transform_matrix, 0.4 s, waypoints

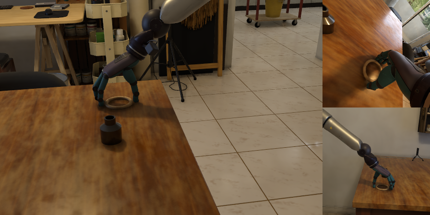R 690 278 813, 2 -1 -100, 68 73 1, 82, tips 15 -3 124, 21 95 126, 4 94 125, -12 95 122, -27 95 107. Camera 31 962 1227, 54 -73 -42, -81 -59 -2
matrix: -0.729 0.684 0.025 0.690 0.684 0.730 -0.006 0.278 -0.022 0.012 -1.000 0.813; gripper: 0.082; thumb: 0.015 -0.003 0.124; index: 0.021 0.095 0.126; middle: 0.004 0.094 0.125; ring: -0.012 0.095 0.122; little: -0.027 0.095 0.107

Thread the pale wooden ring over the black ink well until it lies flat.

matrix: -0.730 0.683 0.020 0.688 0.683 0.730 -0.009 0.277 -0.021 0.008 -1.000 0.807; gripper: 0.057; thumb: 0.015 0.010 0.125; index: 0.021 0.083 0.126; middle: 0.004 0.082 0.126; ring: -0.012 0.083 0.122; little: -0.027 0.083 0.109
